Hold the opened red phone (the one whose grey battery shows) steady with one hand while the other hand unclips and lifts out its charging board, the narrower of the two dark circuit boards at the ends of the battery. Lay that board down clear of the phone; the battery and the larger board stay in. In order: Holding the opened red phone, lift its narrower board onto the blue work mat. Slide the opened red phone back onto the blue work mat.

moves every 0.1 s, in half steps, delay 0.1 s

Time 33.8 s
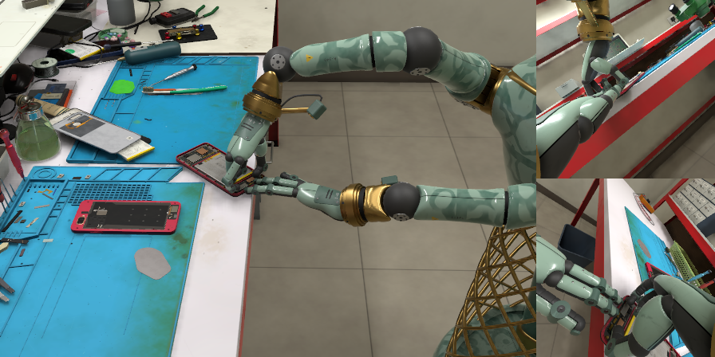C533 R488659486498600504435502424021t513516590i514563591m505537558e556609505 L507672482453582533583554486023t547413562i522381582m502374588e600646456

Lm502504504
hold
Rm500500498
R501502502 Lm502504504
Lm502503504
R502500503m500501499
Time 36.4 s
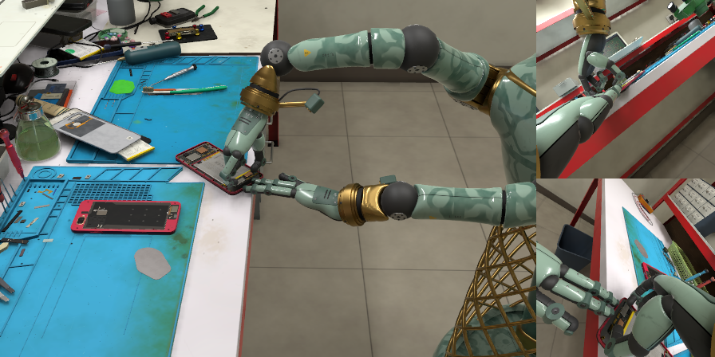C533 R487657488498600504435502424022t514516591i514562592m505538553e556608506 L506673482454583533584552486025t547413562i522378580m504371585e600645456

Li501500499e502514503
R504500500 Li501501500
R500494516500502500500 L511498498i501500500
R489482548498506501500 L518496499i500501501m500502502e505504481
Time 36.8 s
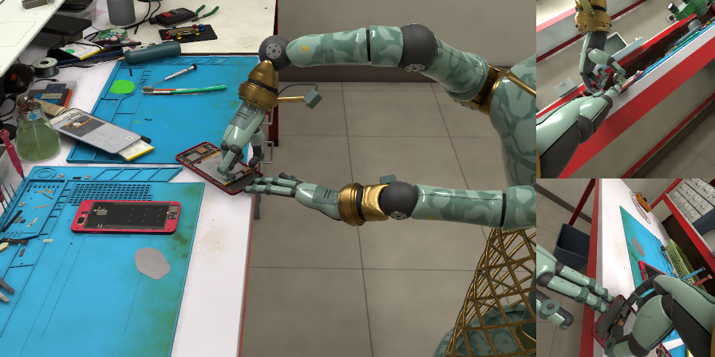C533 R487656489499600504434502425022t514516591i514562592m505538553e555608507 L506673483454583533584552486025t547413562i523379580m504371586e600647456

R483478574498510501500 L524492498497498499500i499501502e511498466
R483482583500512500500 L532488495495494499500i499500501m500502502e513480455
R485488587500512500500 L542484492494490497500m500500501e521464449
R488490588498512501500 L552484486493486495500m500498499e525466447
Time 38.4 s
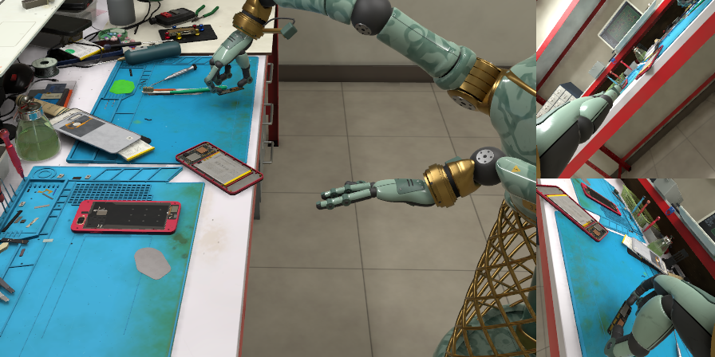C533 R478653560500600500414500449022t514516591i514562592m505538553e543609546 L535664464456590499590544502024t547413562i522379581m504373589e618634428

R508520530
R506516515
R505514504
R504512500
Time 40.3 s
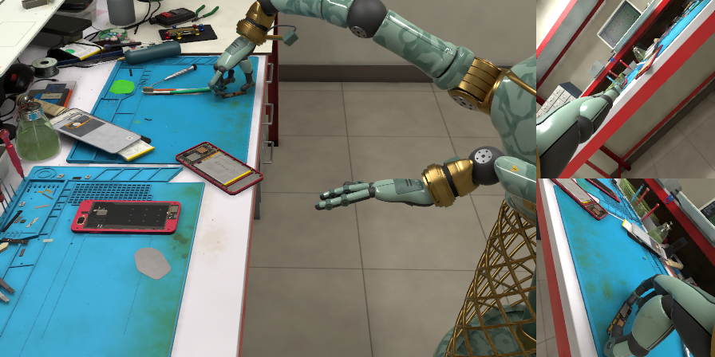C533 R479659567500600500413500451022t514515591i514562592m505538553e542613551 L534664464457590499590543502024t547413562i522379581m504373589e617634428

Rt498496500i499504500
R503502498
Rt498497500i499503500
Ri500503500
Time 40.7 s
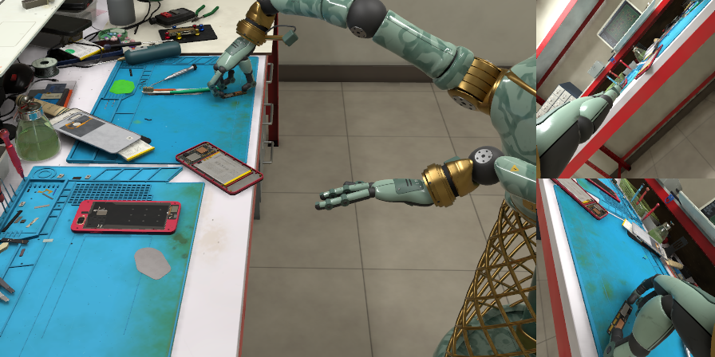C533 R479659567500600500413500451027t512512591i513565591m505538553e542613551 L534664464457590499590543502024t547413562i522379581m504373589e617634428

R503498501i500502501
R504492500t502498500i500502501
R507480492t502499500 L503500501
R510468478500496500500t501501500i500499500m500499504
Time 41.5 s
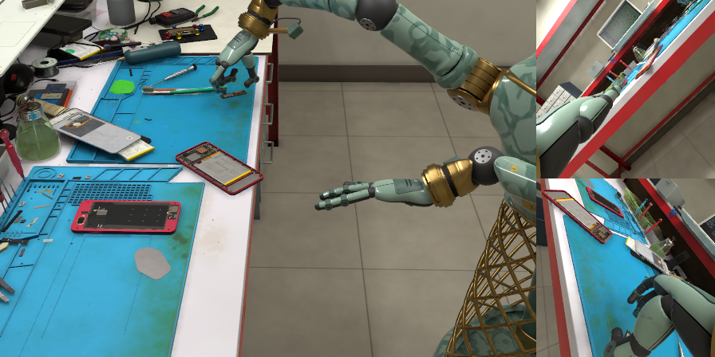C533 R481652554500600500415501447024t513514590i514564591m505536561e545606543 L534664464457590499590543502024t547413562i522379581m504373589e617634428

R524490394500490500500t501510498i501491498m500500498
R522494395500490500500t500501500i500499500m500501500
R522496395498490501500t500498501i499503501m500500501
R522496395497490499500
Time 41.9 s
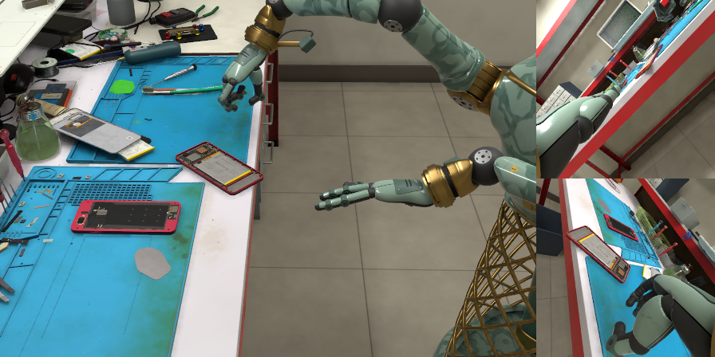C533 R486650531500600501419501441017t513519590i514559590m505537561e552600526 L534664464457590499590543502024t547413562i522379581m504373589e617634428

R521498393497490499500
R521502393500490500500i500501500
R520506394500490500500
R517510393498490501500
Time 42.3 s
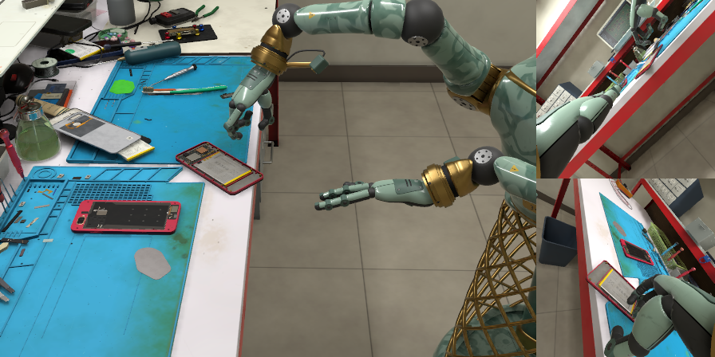C533 R490650507500600501424501435023t513515591i513564591m505536563e558601513 L534664464457590499590543502024t547413562i522379581m504373589e617634428

R515514401498492501500
R509518416497494499500
R505522437497496499500
R501524465
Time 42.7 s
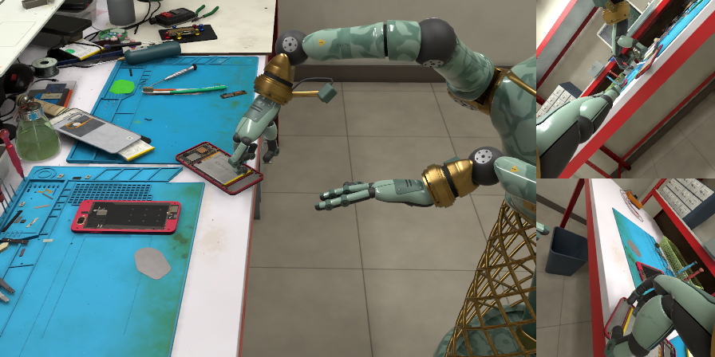C533 R492653487500600500428501431023t513515591i513564591m505536563e561605504 L534664464457590499590543502024t547413562i522379581m504373589e617634428

R498520485
R500508496
hold
hold
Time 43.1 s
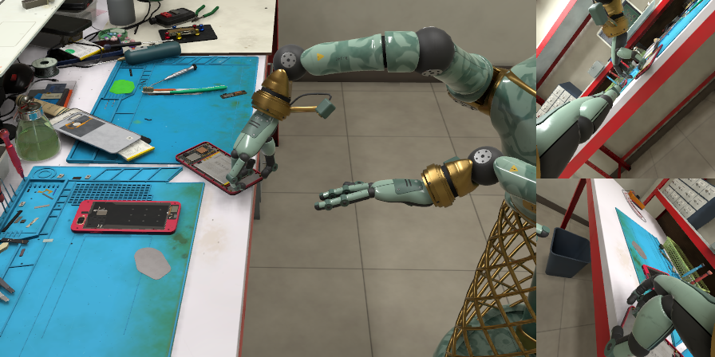C533 R491657483500600500428500431023t513515591i513564591m505536563e561608502 L534664464457590499590543502024t547413562i522379581m504373589e617634428

hold
R503512501
R502522503
R500516504
R497506506
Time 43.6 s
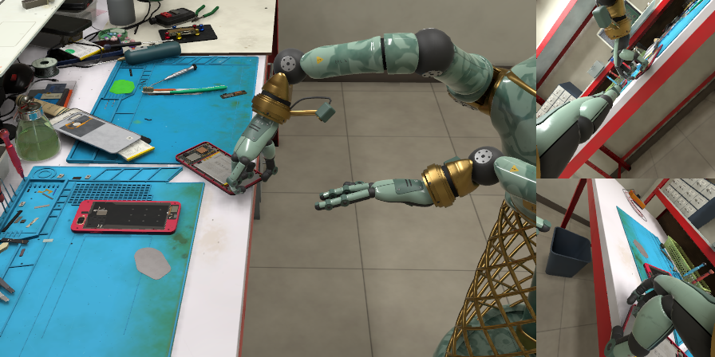C533 R491659484500600500428500431023t513515591i513564591m505536563e560608502 L534664464457590499590543502024t547413562i522379581m504373589e617634428

R492500509500502500500
R487500514500506500500
R484500516501510502500
R482498517501514502500
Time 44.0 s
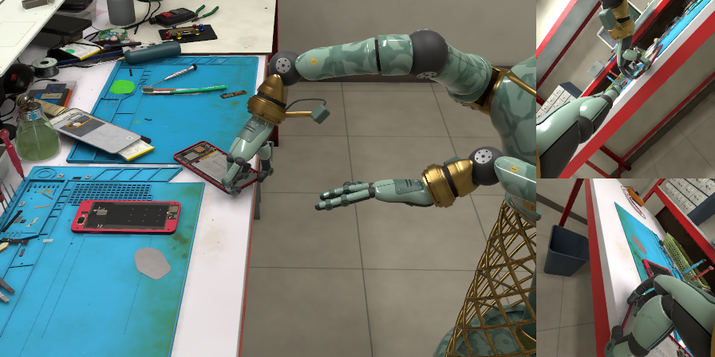C533 R489660485501600500427500432023t513515591i514564591m505536563e558609503 L534664464457590499590543502024t547413562i522379581m504373589e617634428

R478496522500518500500
R474496527500520500500
R473498529500520500500
R476498530500518500500
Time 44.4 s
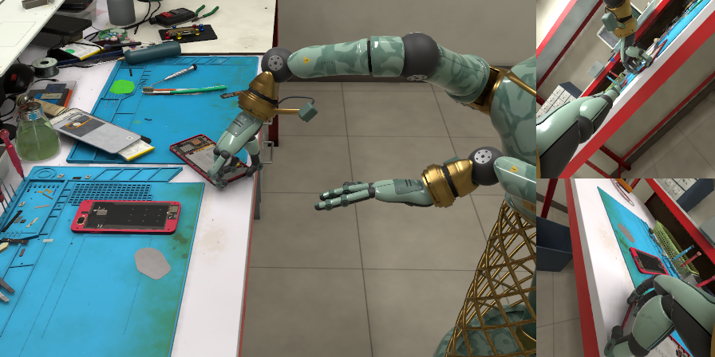C533 R483659490500600500419500442023t513515591i514564591m505536563e555611504 L534664464457590499590543502024t547413562i522379581m504373589e617634428

R477498532501518502500
R480500530501516502500
R490500527
R497500523
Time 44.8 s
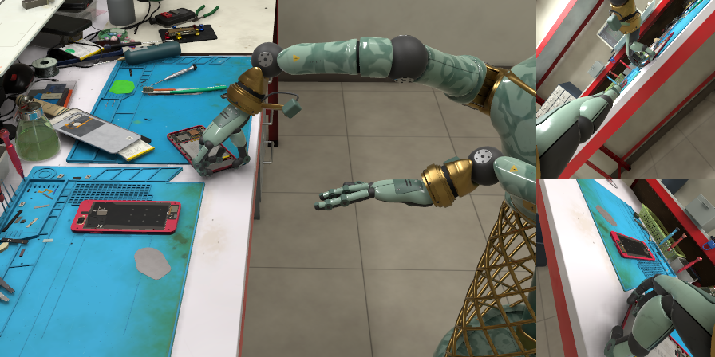C533 R478659497500600500412501453023t513515591i514564591m505536563e551613507 L534664464457590499590543502024t547413562i522379581m504373589e617634428

R501500513498502501500
hold
Ri499501501
hold
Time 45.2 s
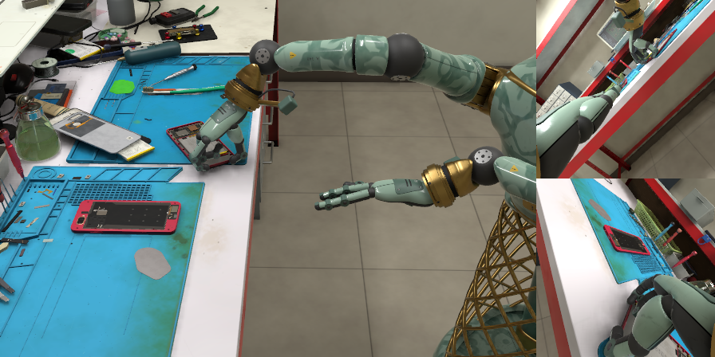C533 R477659499500600500411500455023t513515591i514564591m505536563e551613508 L534664464457590499590543502024t547413562i522379581m504373589e617634428

R504500502
R501498513500496500500
R498498524500492500500
R495500535
R494500542i500499499
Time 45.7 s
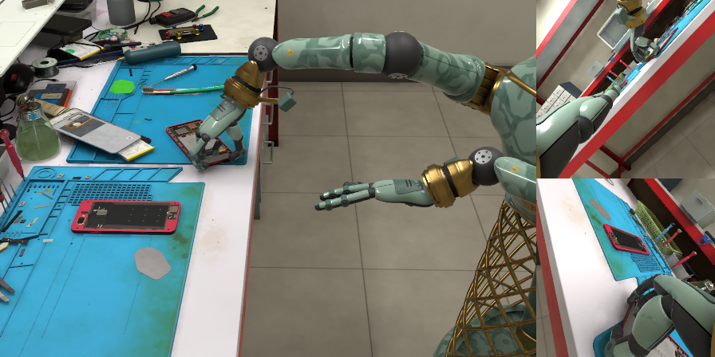C533 R476659502500600500412500452023t513515591i513565592m505536563e550612510 L534664464457590499590543502024t547413562i522379581m504373589e617634428

R495498547504500502500
R495498547506500503500
R499500547510492506500
R505500545511482507500e492492526
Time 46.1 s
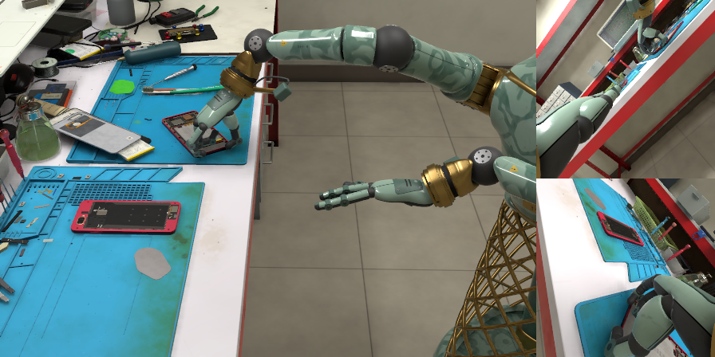C533 R474659512499600502413500451023t513515591i513564591m505536563e547612515 L534664464457590499590543502024t547413562i522379581m504373589e617634428

R509500543508476507500
R512500541507472505500
R511500540508470507500
R507498540508470507500
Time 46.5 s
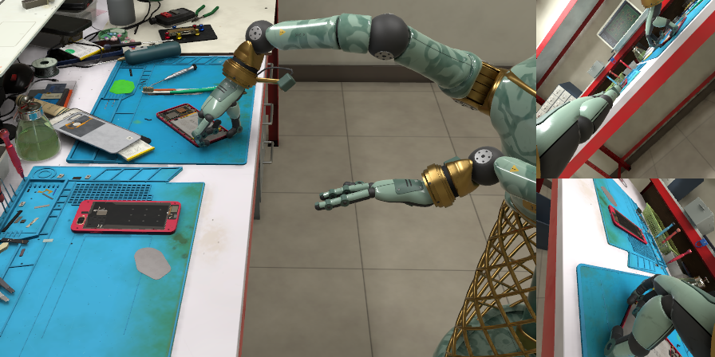C533 R475659522493599508422500437023t513515591i513564591m505536563e546609521 L534664464457590499590543502024t547413562i522379581m504373589e617634428

R505498541507472508500
R503500542507472508500
R501500541507470508500t500499499
R498498540507470508500
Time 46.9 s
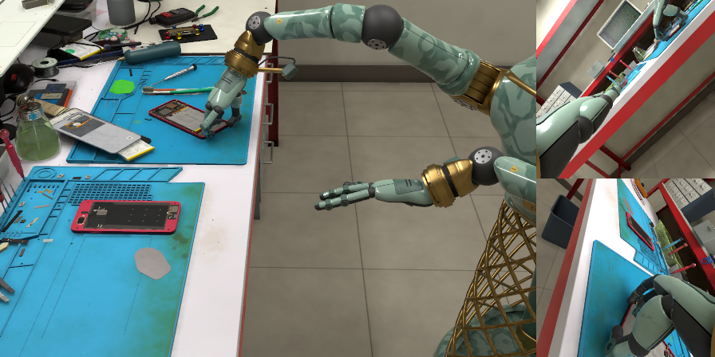C533 R475659531486598511438500421023t513515591i513564591m505536563e544608528 L534664464457590499590543502024t547413562i522379581m504373589e617634428

R497498539504472507500
R497500534504476507500
R496500525503480505500
R498500517503484505500
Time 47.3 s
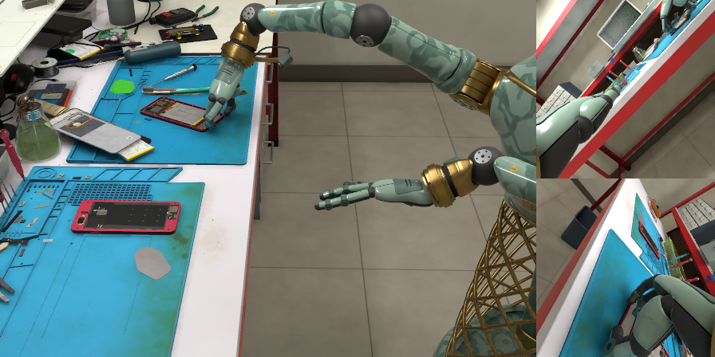C533 R473659539478597511456500410023t514515590i513564591m505536563e541611538 L534664464457590499590543502024t547413562i522379581m504373589e617634428

R502500511t500499501
hold
hold
Rt499500500
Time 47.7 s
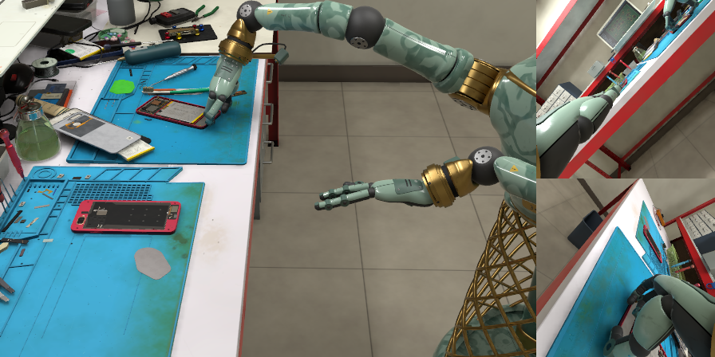C533 R472659542475596510463500407024t514514590i513564591m505536563e540614541 L534664464457590499590543502024t547413562i522379581m504373589e617634428

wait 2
R505498497t500501500
hold
R506498499
hold
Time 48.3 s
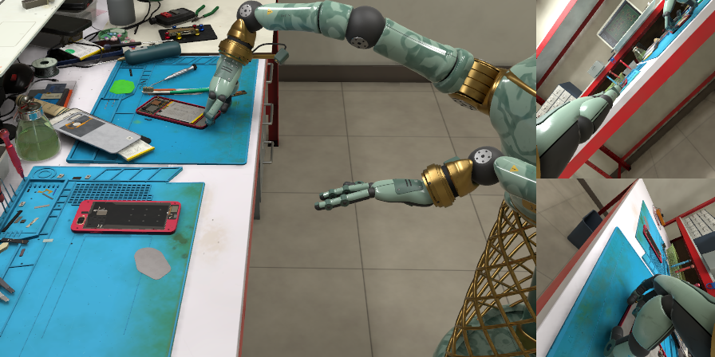C533 R473659542475596510463500407023t513514591i513564591m505536563e540613541 L534664464457590499590543502024t547413562i522379581m504373589e617634428

hold
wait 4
R510492497
R518482492t500496500i500505500
R531466486t499490506i499513509
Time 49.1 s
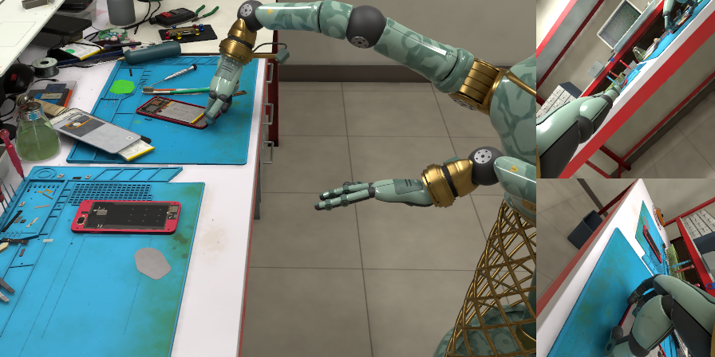C533 R473658541475596510462500407023t513515591i513564591m505536563e541612540 L534664464457590499590543502024t547413562i522379581m504373589e617634428

R542452480t499488508i499512508
R547444477
R547446477
R543452482
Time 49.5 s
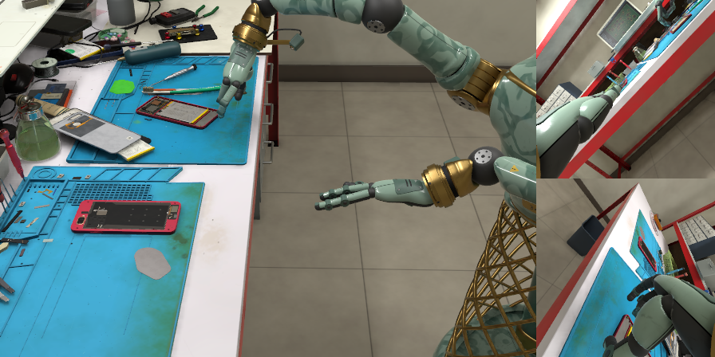C533 R481649537475596510462500407040t512504598i512576599m505536563e547603535 L534664464457590499590543502024t547413562i522379581m504373589e617634428

R538458485
R530466485
R524474489e517486497
R513484495e506494503
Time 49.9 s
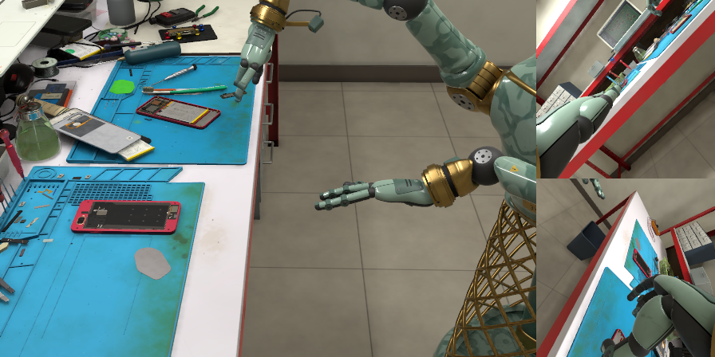C533 R488640534475596510462500407042t512502599i512577599m505536563e555596530 L534664464457590499590543502024t547413562i522379581m504373589e617634428

R506494499
hold
hold
hold
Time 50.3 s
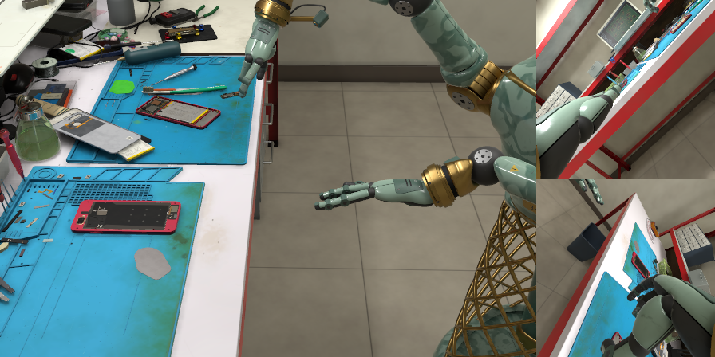C533 R490638533475596510462500407042t512502599i512577599m505536563e556595530 L534664464457590499590543502024t547413562i522379581m504373589e617634428

hold
hold
hold
hold
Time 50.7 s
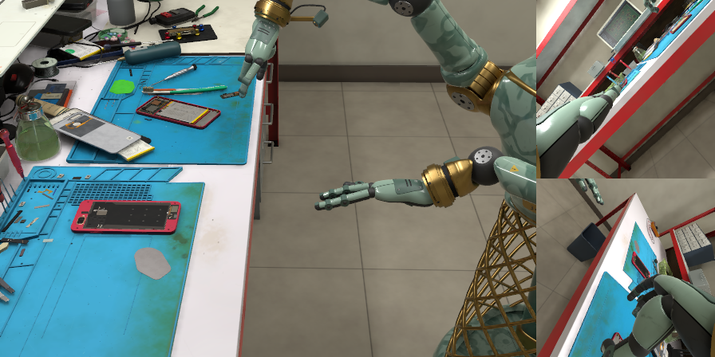C533 R490638533475596510463500407042t512502599i512577599m505536563e556595530 L534664464457590499590543502024t547413562i522379581m504373589e617634428

hold
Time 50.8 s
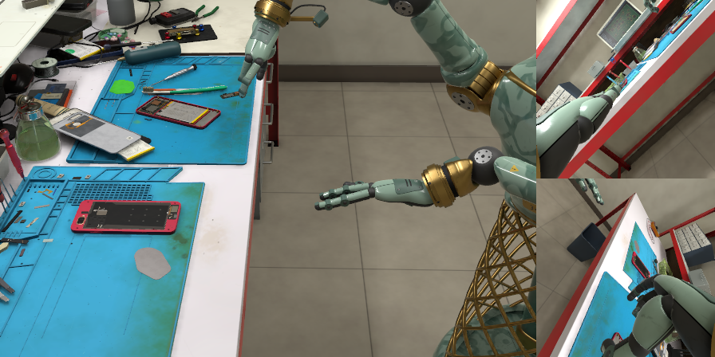C533 R490638533475596510463500407042t512502599i512577599m505536563e556595530 L534664464457590499590543502024t547413562i522379581m504373589e617634428

hold
hold
hold
hold
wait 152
done
